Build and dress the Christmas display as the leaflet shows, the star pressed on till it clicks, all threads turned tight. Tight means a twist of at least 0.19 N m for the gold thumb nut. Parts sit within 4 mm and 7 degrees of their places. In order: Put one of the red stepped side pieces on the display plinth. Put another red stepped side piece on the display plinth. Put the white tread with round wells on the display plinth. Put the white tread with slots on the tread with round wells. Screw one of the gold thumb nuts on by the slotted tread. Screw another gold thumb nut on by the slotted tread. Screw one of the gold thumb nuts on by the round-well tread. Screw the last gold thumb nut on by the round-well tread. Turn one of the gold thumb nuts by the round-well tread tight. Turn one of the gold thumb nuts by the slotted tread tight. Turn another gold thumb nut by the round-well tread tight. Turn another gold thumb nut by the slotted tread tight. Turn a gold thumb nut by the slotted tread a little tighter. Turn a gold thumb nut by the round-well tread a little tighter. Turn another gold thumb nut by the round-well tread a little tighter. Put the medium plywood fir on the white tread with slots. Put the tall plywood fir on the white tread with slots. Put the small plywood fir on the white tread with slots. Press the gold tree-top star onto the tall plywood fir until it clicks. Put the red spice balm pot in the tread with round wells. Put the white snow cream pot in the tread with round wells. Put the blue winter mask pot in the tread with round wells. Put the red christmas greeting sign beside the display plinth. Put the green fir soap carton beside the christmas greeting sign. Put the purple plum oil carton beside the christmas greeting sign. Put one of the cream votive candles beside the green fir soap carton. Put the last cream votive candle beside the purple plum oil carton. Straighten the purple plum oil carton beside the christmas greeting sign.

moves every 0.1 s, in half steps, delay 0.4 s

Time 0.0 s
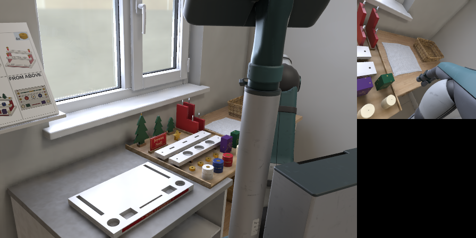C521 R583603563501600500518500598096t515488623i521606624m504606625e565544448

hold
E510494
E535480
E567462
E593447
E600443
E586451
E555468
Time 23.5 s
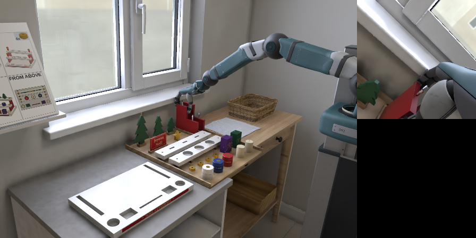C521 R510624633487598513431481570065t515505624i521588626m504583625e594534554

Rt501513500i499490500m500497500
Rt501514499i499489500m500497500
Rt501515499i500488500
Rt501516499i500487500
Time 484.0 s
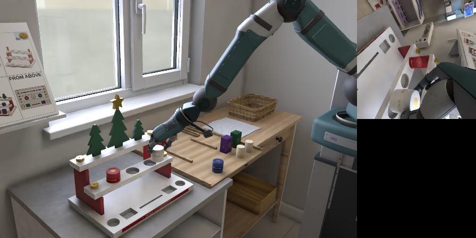C521 R483615489473585546414501449025t515519624i515572625m506544563e574496481

hold
hold
hold
hold
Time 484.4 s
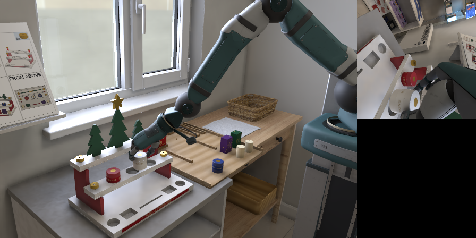C521 R471615478474585546414501449025t515519624i515572625m506544563e561496468

R476518521500504500500
R459534541500508500500
R464532535
R482520518500504500500
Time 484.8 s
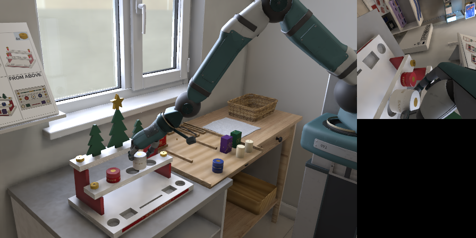C521 R472614478473585546414501449025t515519624i515572625m506544563e560496467

R496508504
R500502500
hold
hold
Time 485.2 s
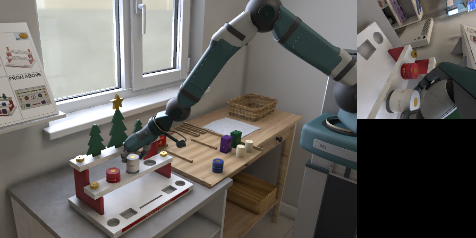C521 R465620484476585547412501452025t515519624i515572625m506544563e556503470

R501502501501500501500
R501504501
R501506501
R500508500
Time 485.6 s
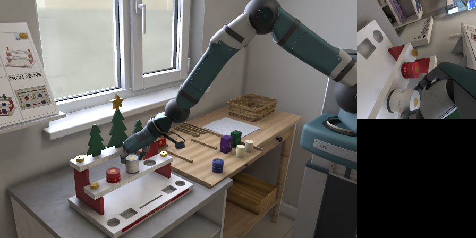C521 R465621485476585547412501452025t515519624i515572625m506544563e555504470

R500510500
R500508500
hold
hold
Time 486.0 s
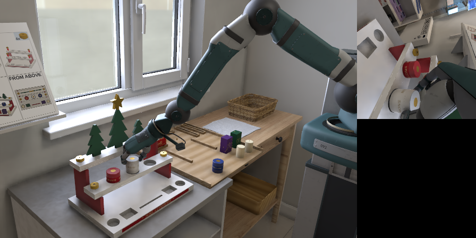C521 R465623485475585547412501452025t515519624i515572625m506544563e554505471

hold
hold
hold
hold
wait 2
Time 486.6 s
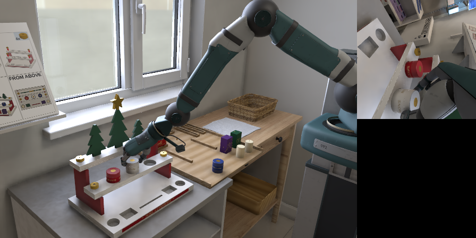C521 R465624485475585547412501452025t515519624i515572625m506544563e553506471

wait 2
R501508499
R501516499
R500512500
hold
Rt502514497m500501500
hold
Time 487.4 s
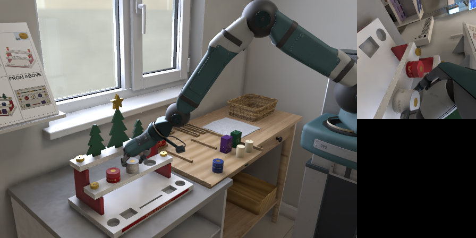C521 R465625485475585547412501452025t515519624i515572625m506544563e553506471

Rt502510498i501490498
Rt500503500i500497500m500499500
Rt500499500i500501500m500499500
Rt500497500i500503500
Rt500495500i500505500
Rt500493500i500508500m500499505
Rt500496500i500506500m500499506
Rm500501507
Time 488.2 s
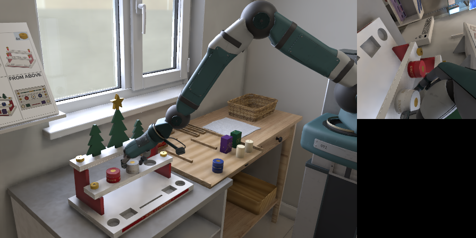C521 R465626485475585547412501452026t515518624i515573626m506545563e553507471

R501496499m500500506
R506478494m500500505
R513462487500498500500
R526460478500496500500m500500502
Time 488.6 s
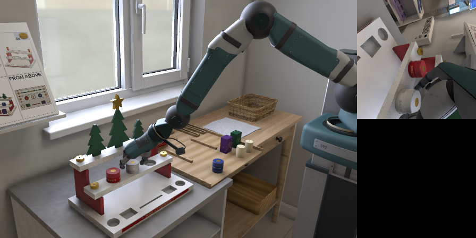C521 R465626485475585547412501452035t515512624i515581626m506543567e553507471

R537470469500496500500t500499500i500502500
R548480458500494500500
R561492454500492500500
R571526475t500499500
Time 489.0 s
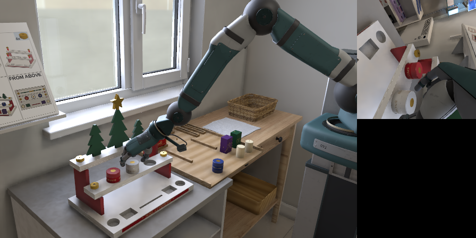C521 R466622484475585547412500452036t515512624i515582626m506544573e555504470

R576562500499502499500
R575582522499506499500
R566580530500508497500
R541548521
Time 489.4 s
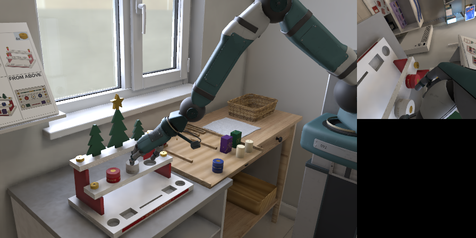C521 R479617474471584545415500447038t515511624i515583626m506544574e561496466

R514516509500502500500
hold
hold
hold
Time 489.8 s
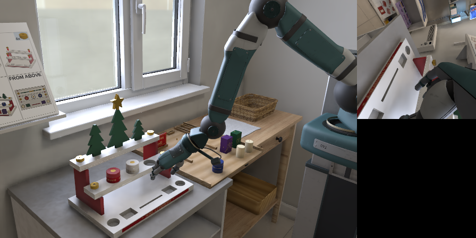C521 R492632478474585546413500450038t515511624i515583626m506544574e557501468

R500500500 B494500500
B483500500
B470500500
B460500500
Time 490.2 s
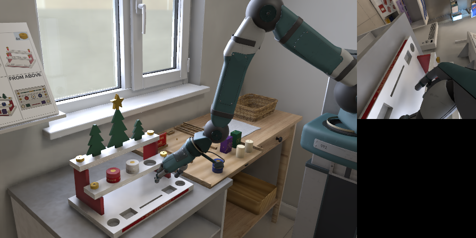C521 R494634479475585546413500451038t515511624i515583626m506544574e556503469

B451500500
B444500500
B438500500
B436500500
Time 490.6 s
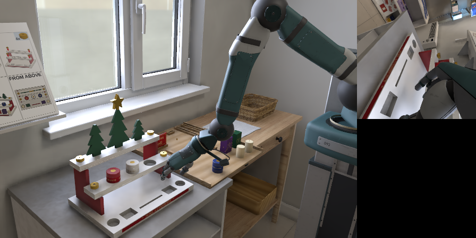C521 R501634485475585546413501451038t515511624i515583626m506544574e561503474

B436500500
B439500500
B443500501
B451500501
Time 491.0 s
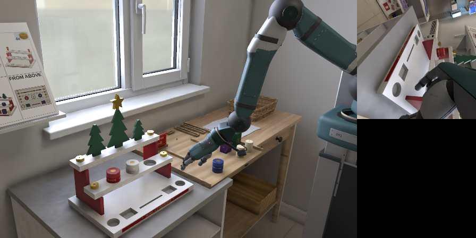C521 R519634503475585546413500451038t515511624i515583626m506544574e577503491

B460500500
B471500500
B482500500
hold
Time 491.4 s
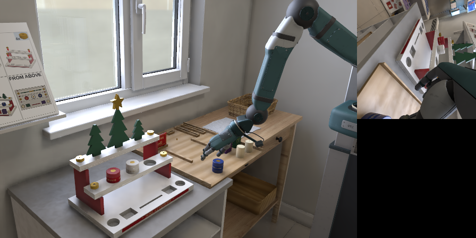C521 R539634523474585546413500451038t515511624i515583626m506544574e600503514

hold
hold
hold
hold
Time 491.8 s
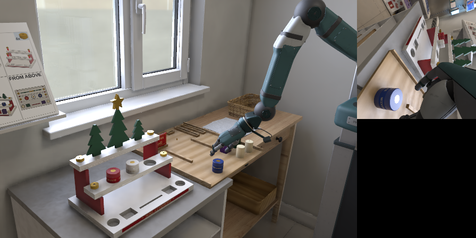C521 R545634530474585546413500451038t515511624i515583626m506544574e606503520

hold
hold
hold
R500524500
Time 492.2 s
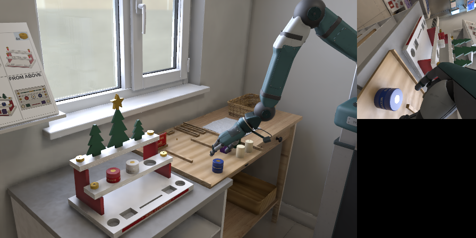C521 R545634529474585546413500451038t515511624i515583626m506544574e606503520

R499546499
R499552499
R501546499
R501528499
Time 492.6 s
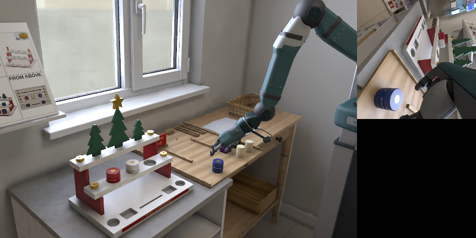C521 R545635529474585546413500451038t515511624i515583626m506544574e606503520

hold
hold
Rt500505500i500495500
hold
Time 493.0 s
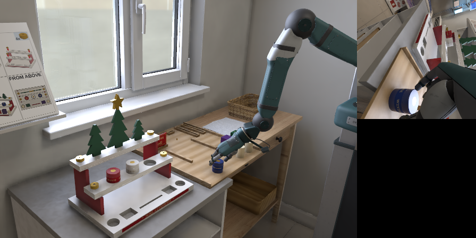C521 R545645529475585546413501451038t515511624i515583626m506544574e600511520

Rt500505500
Rt500504500i500495500
Rt500503500i500495500
Rt500503500i500494500
Rt500504500i500494500
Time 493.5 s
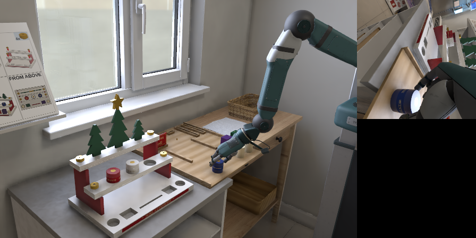C521 R545646529474585546413500451033t515514624i515580626m506544574e600512520

Rt500504500i500499500
Ri500495499
Rt500508499i501490498m500500497
Rt501512498i502485497
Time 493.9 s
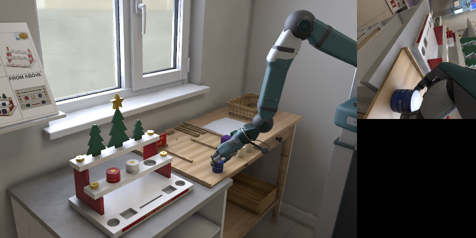C521 R544646529474585546413500451026t515518624i515574626m506544574e600512520

Ri502487497m500500497
Rt501514497i502486497m500500497
Rm500500497
Rm500500497
R500496500m500500497
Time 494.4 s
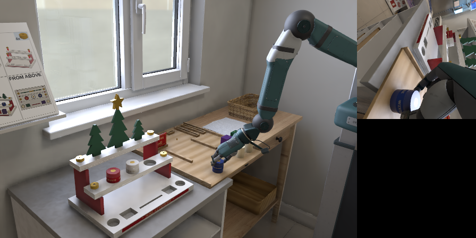C521 R544646529474585546413500451024t515519624i515572625m506544571e600512520

R500478500
R496456499m500500497
R476438498
R452426497500498500500
R432422494m500501498
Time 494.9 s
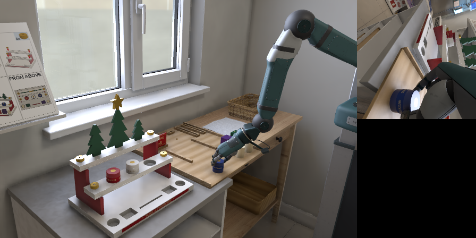C521 R544645529474585546413500451024t515519624i516572625m506544567e600512520

R424422494500496500500
R422422492
R428426492500498500500
R456454495500498500500
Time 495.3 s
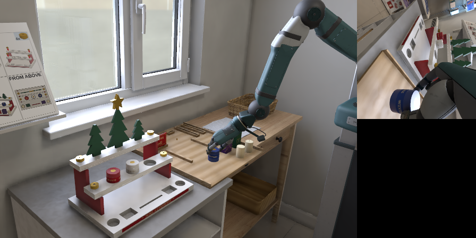C521 R537631529474585546413500450024t515519624i516572625m506544565e606503519

R484484498
hold
hold
hold
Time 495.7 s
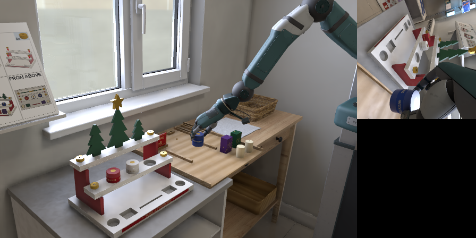C521 R521615527473585545414501448025t515519624i516572625m506545563e610497517

hold
B503500500
B513500500
B528500500
B541500500
B551500500
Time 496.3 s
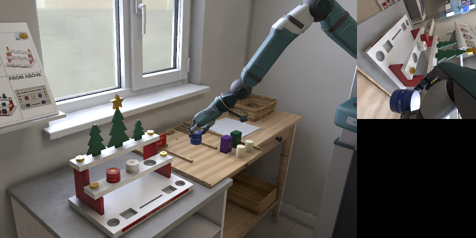C521 R520614527473585545414501448025t515519624i516572625m506545563e610497517

R500500500 B557500500
B558500500
B556500500
B550500500
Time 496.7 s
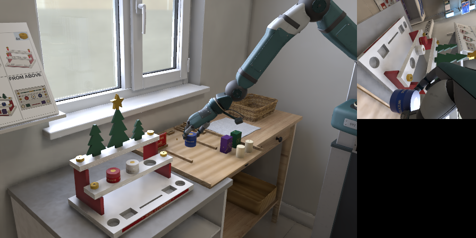C521 R511614517473585545414500448025t515519624i516572625m506545563e598497505

B541500500
B529500500
Rt502514498 B514500500
hold
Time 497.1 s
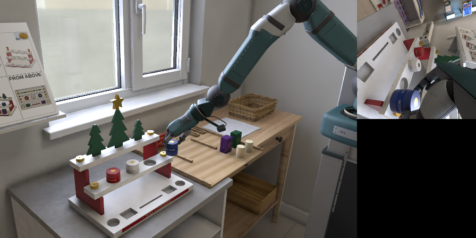C521 R495615501473585546414501448025t515519624i516572625m506545563e585497492

hold
hold
hold
hold
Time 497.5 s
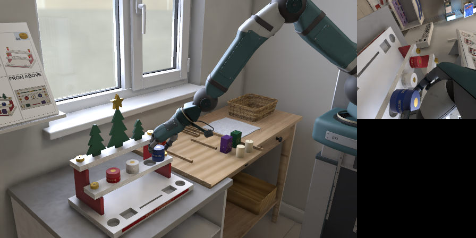C521 R486615492473585546414501448025t515519624i516572625m506545563e576497483

hold
R481510518503500500500
R462524532504502499500
R459528535
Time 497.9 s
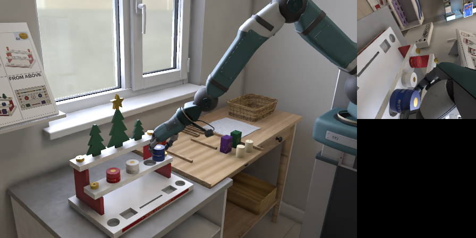C521 R486615492473585546414501448025t516519624i516572625m506545563e576497483

R470524527500504500500
R486514514
R496508504
hold
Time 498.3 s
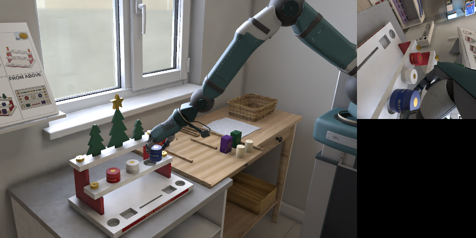C521 R481618497474584547414502449025t516519624i516572625m506545563e572503485

hold
hold
R500502500501498501500
R500504500503498500500
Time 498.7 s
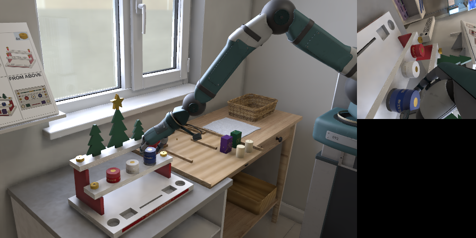C521 R478621500475584547413502450025t516519624i516572625m506545563e570505486

R501506499
R501508499
R500508500t500514497
R500508500
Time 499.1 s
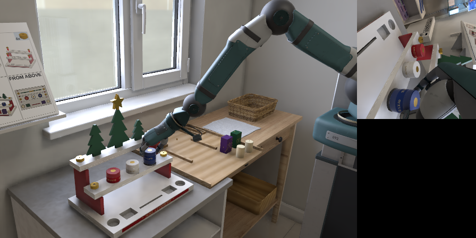C521 R478622500474584548414502450025t516519624i516572625m506545563e570506486

hold
hold
hold
R500508500
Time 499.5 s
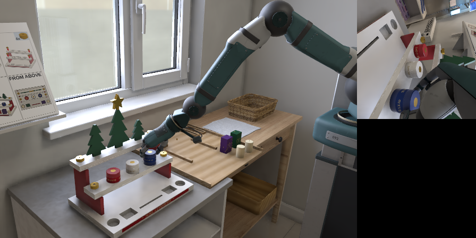C521 R478623500474584548414502449025t516519624i516572625m506545563e569507486

R500516500
hold
R500502500
hold
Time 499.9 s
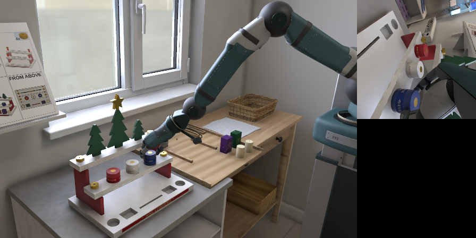C521 R478624500474584548414502449025t516519624i516572625m506545563e569507486

hold
Rt500511498i501490498
Rt500504500i500497500
Rt500499500i500501500
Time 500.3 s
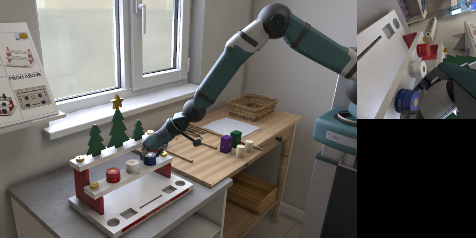C521 R478626500474584548414502449025t516518624i515572625m506545563e568508486

Rt500497500i500503500
Rt500495500i500505500
Rt500493500i500508500m500499505
Rt500496500i500506500m500498507
Rt499499500m500498507
R500496500m500500506
R506478494500498500500m500501504
R514460486m500501503
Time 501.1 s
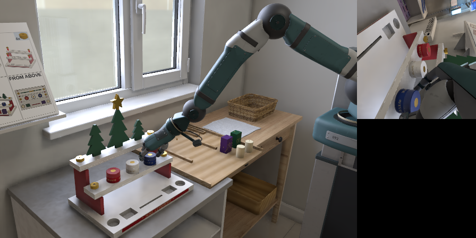C521 R478626500474584548414502449035t516512624i515579626m506544566e568508486

R526460478500496500500
R537470475t500506500i500494500
R545478500493508499500t500512500i500488500
R552484536486522497500t500512500i500488500
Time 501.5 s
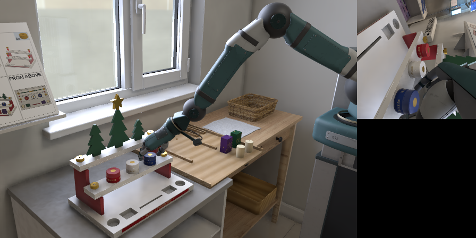C521 R479623499474584548414502449035t515512624i515581625m506543573e570505485

R555490573480534497500t500511500i500490500
R553494597477542497500t500503500
R554498606476546496500t500503500
R556500611475550497500i500497499
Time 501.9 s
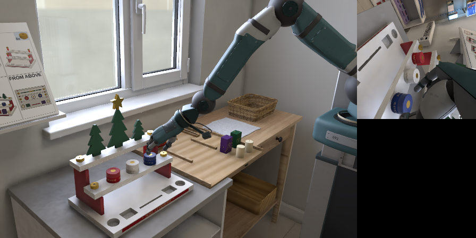C521 R486617496474585547414502450028t515517624i515576626m506544574e575498484

R556498611476550498500t501506498i501493498m500500499
R557498612477550500500t500502499i500497499m499500500
R559498614479550501500t500505499i500495499m500500499
R559500614479552504500t501508498i501493498m500500497
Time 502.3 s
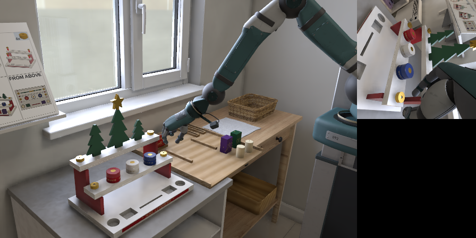C521 R499616514489592537403497477014t515526624i515566626m507544574e580494493

R560500612479552504500t501510498i502491498
R560500612479552504500t499496502i499506502m500500502
R561498614480552506500m500500502
R559500605482548504500t499492502i498509502m500500502
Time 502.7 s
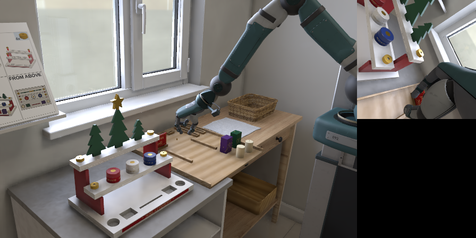C521 R511616537500598522401496516008t515530623i516561624m506543573e586492503

R538500567489530503500m500500501
R515500527
hold
hold
